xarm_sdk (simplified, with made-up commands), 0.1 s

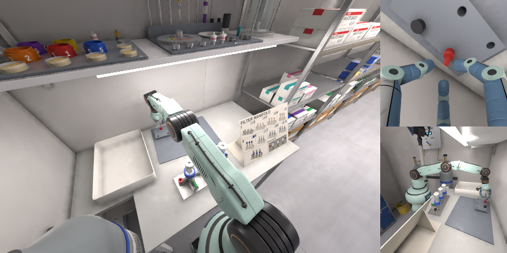R 758 29 96, 22 -9 -97, -9 99 -11, 33, tips 0 -24 146, 21 13 146, -21 12 146. Base. Camera 40 170 724, 63 -35 -69, -48 -87 0
arm.set_servo_cartesian([757.9, 29.5, 96.0, -173.3, 12.4, -173.4])
arm.set_gripper_position(196)
arm.move_thumb(0.0, -24.2, 146.5)
arm.move_index(20.9, 12.7, 146.2)
arm.move_middle(-21.3, 12.2, 146.4)
base.move(0.0, 0.0, 0.0)

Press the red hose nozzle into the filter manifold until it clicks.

arm.set_servo_cartesian([757.9, 29.5, 95.8, -173.3, 12.4, -173.4])
arm.set_gripper_position(197)
arm.move_thumb(0.0, -24.3, 146.5)
arm.move_index(21.0, 12.8, 146.1)
arm.move_middle(-20.7, 12.3, 146.7)
base.move(-0.1, 0.0, 0.0)
